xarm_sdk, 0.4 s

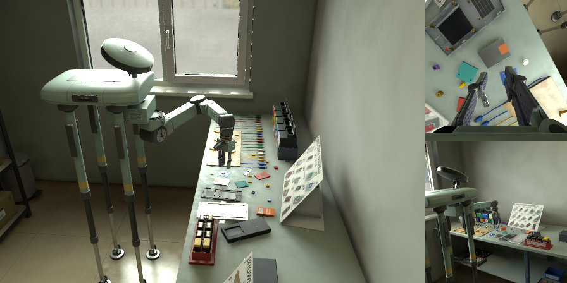R 605 -29 871, 0 -1 -100, -76 65 0, 35. Base. Camera 639 -1603 1809, -6 89 -46, 100 6 0
arm.set_servo_cartesian([605.2, -28.5, 870.9, -179.9, -0.3, -130.2])
arm.set_gripper_position(248)
base.move(0.0, 0.0, 0.0)

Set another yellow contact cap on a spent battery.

arm.set_servo_cartesian([624.4, 90.8, 863.5, -179.9, -0.2, -138.2])
base.move(0.1, -0.2, 0.0)
